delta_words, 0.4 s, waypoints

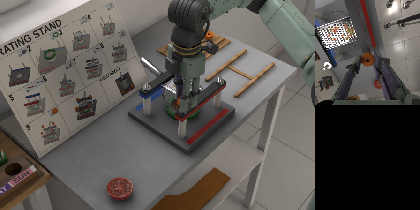R 69 723 798, 0 100 0, 51 0 -86, 29. Base. Camera 882, 0 68 73, 100 0 0

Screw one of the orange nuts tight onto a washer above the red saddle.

R down 4 away 1 tipaway 0 close 29 B500500500
